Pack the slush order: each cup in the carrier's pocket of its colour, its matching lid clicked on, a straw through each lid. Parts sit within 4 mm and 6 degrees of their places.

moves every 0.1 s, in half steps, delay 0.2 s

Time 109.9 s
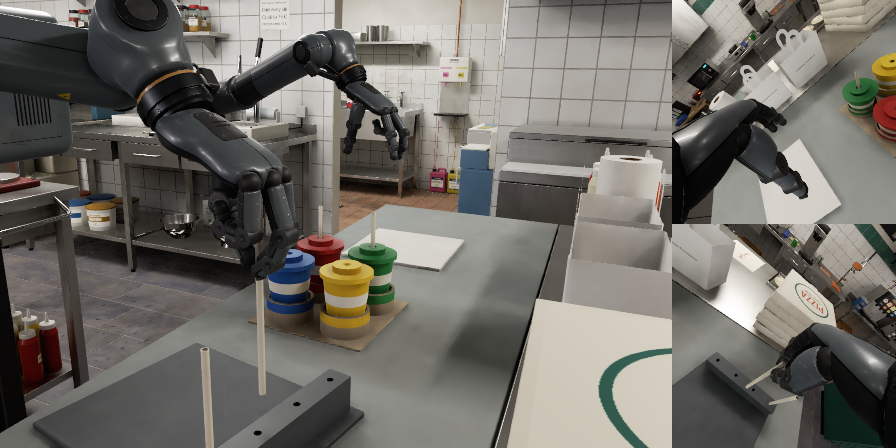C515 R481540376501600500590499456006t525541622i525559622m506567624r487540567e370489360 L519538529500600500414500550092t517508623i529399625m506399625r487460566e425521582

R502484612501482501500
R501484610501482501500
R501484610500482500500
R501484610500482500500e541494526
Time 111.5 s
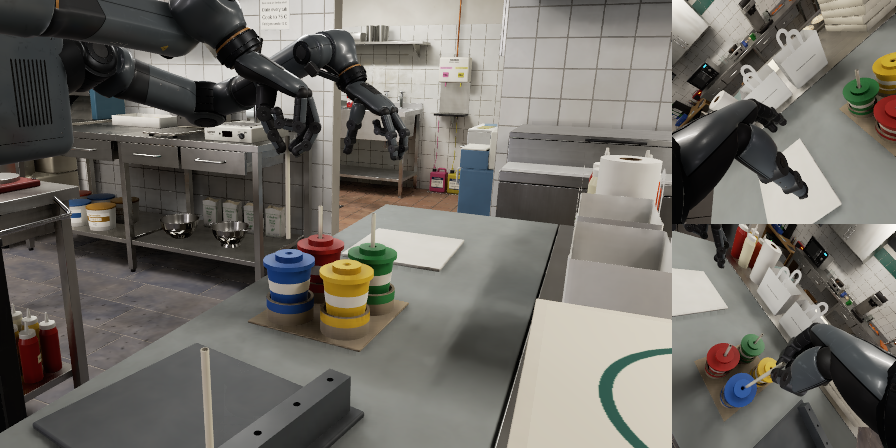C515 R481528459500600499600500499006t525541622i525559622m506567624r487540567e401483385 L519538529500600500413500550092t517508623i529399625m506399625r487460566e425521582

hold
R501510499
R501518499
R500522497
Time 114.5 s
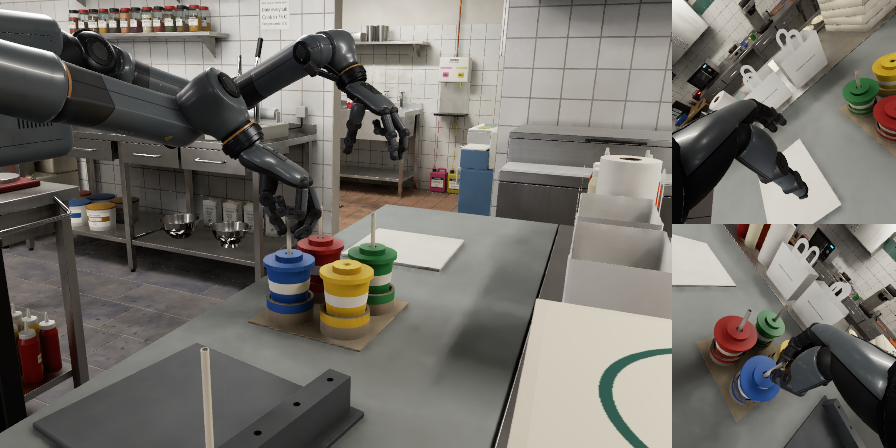C515 R482559460500600499600500499008t525540622i525561622m506567624r487540567e403499386 L519538529500600500414500550092t517508623i529399625m506399625r487460566e425521582

R500470497t497492501i500503501m500498500
R497464479500504500500t495491501i500504502e488476484
R494466452501508501500t494491501i500503502e478474470
R491476420500514500500m500499500e465480455
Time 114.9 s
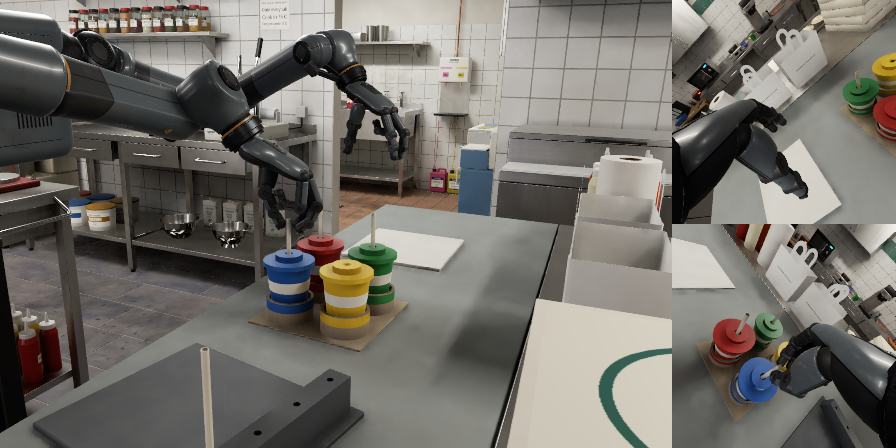C515 R482557460500600500600500499012t525537622i525563622m506569624r487540567e403498386 L519538529500600500414500550092t517508623i529399625m506399625r487460566e425521582

R488488396500520500500t497497500i500501501e455488449 Le501498501
R489494389500522500500e449492446
R488494387500522500500e446494452
R489494389499524501500e448490456
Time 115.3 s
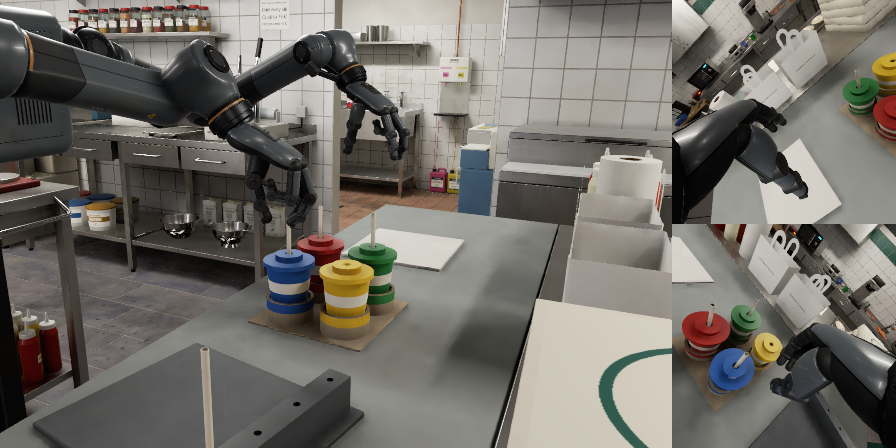C515 R480551444500600500599500489023t518528623i525566624m506567624r487540567e395493377 L519538529500600500414500550092t517508623i529399625m506399625r487460566e425521582

R489494389499524501500e451486465
R488492387500524500500
R487496389500522500500
R489494389500522500500
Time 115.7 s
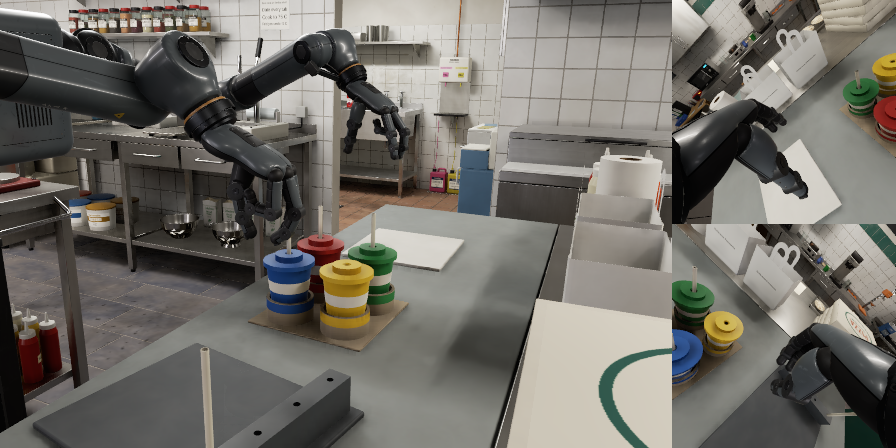C515 R478549419500600500596500472024t517527623i525567625m506567624r487540567e384491367 L519538529500600500414500550092t517508623i529399625m506399625r487460566e425520582

R489494386499524501500
R489494386499524501500e459486482
R488494387499522499500e464486486
R488492390499522499500e465490488
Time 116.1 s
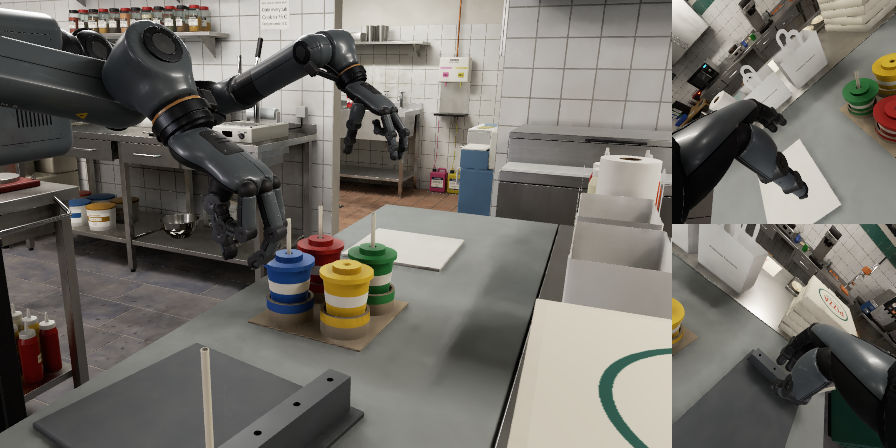C515 R476548395500600500590500456024t517527623i525567625m506567624r487540567e373490361 L519538529500600500414500550092t517508623i529399625m506399625r487460566e425521582

R488494390500522500500e471494490
R490494400500522500500
R492494413500518500500
R495496437497514500500
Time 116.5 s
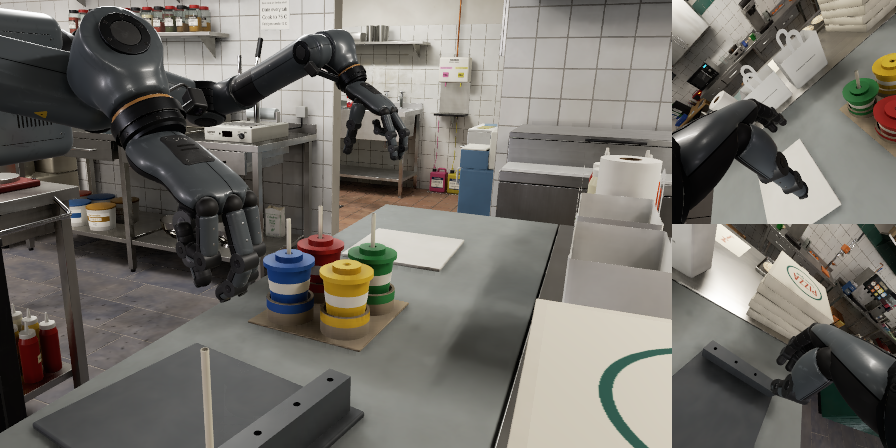C515 R473547370500600500581500441024t517527623i525567625m506567624r487540567e365488358 L519538529500600500414500550092t517508623i529399625m506399625r487460566e425521582

R495498458497510500500
R498500482500504500500
hold
hold
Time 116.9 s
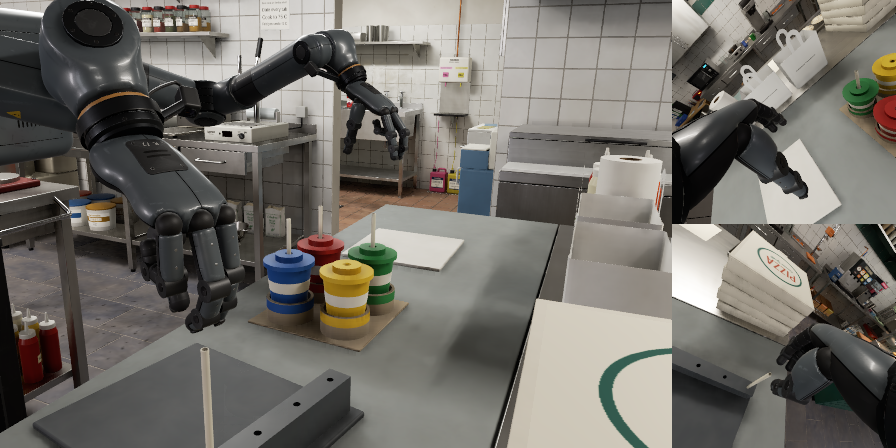C515 R472546356500600500574500433024t517527623i525567625m506567624r487540567e363488357 L519538529500600500414500550092t517508623i529399625m506399625r487460566e425521582

hold
hold
R501514501
R503530503
R503546503
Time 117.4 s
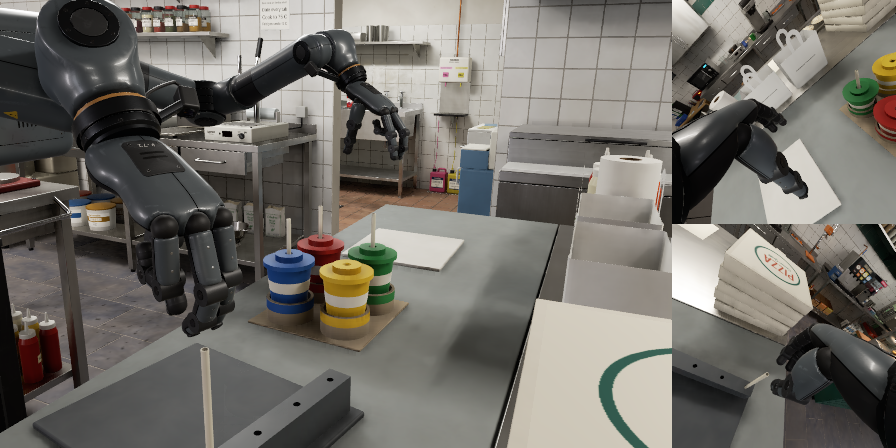C515 R472546355500600500574500432024t517527623i525567625m506567624r487540567e363488357 L519538529500600500414500550092t517508623i529399625m506399625r487460566e425521582

R501554501
R500546500
R499530499e504506501
R499514499
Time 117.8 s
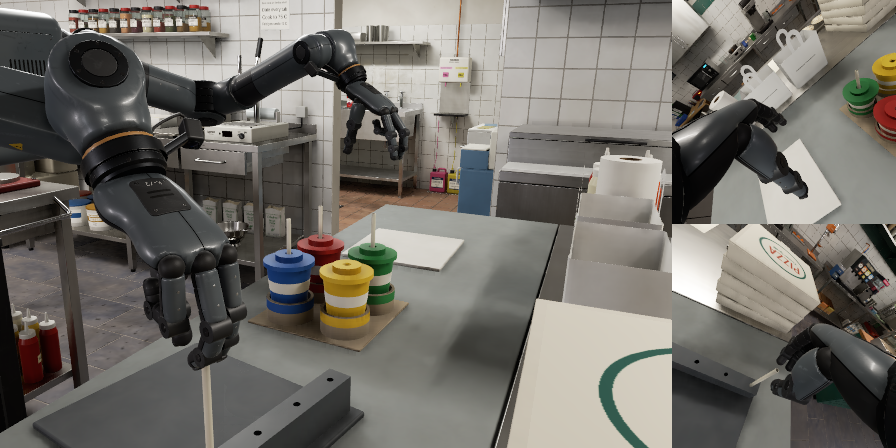C515 R473555356500600500574500433024t517527623i525567625m506567624r487540567e365492358 L519538529500600500414500550092t517508623i529399625m506399625r487460566e425521582

hold
hold
hold
Rt504502501i500498500
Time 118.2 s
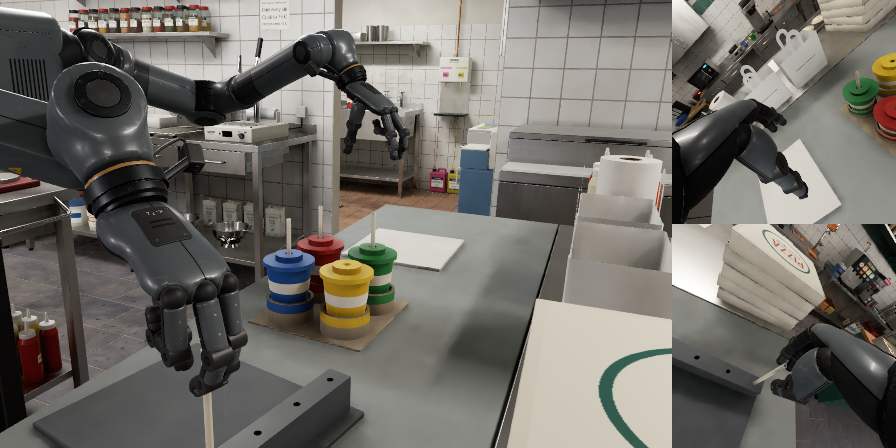C515 R473559355500600500574500433024t517527623i525567625m506567624r487540567e365492358 L519538529500600500414500550092t517508623i529399625m506399625r487460566e425521582

Rt505505500i500496499
Ri500496499
Rt504507499i500496499
Rt503506499i500496499
Rt502506499i500496499
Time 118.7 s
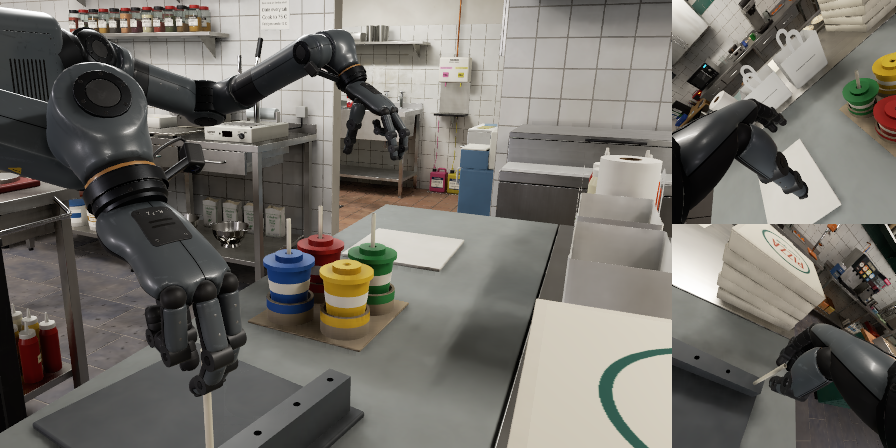C515 R473559355500600500574500433018t522531624i525564624m506567624r487540567e365492358 L519538529500600500414500550092t517508623i529399625m506399625r487460566e425521582

Rt501506499i500496499
Rt501506499i500496499
Rt501506499i500496499
Rt501507498
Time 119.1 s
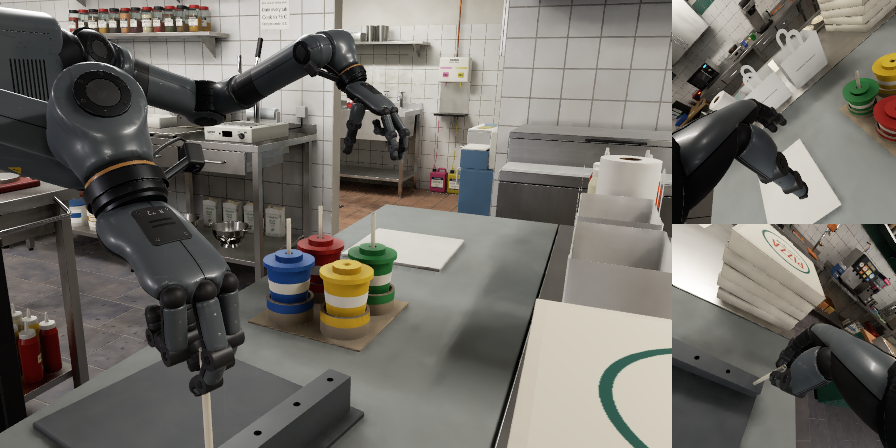C515 R473559355500600500574500433009t524537623i525559623m506567624r487540567e365492358 L519538529500600500414500550092t517508623i529399625m506399625r487460566e425521582

Rt500508497
Rt500509497
R500498500
R500486500t501509497
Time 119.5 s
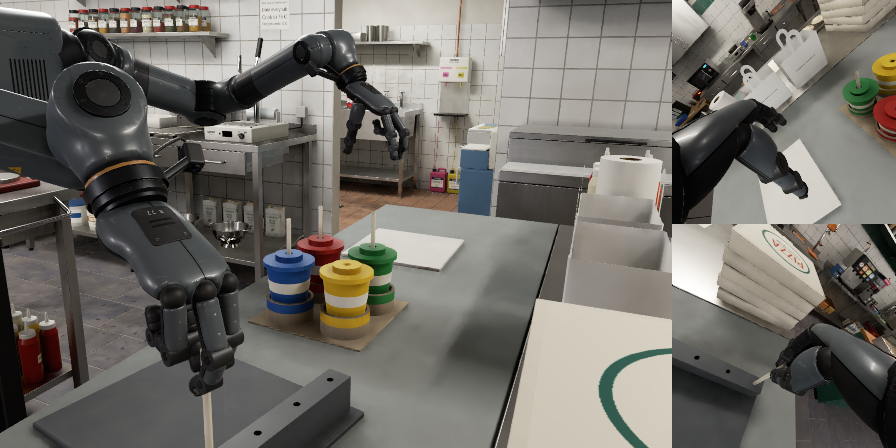C515 R473559355500600500574500433007t525540622i525559623m506567624r487540567e365492358 L519538529500600500414500550092t517508623i529399625m506399625r487460566e425521582

R500470500t501509496
R500452500
R500440506
R507432525500494500500
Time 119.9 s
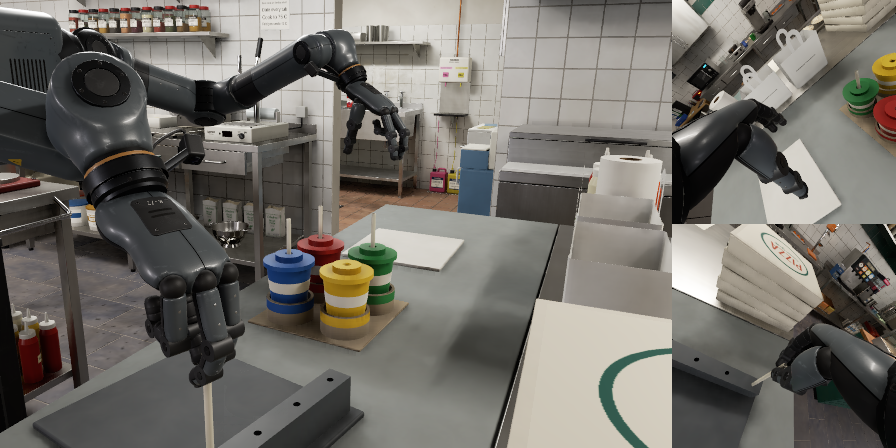C515 R473557355500600500574500432005t525542622i525560624m506567624r487540567e365491358 L519538529500600500414500550092t517508623i529399625m506399625r487460566e425521582

R517430550500488500500
R527448575500484500500e529478513
R534470592499482501500
R535482599500480500500
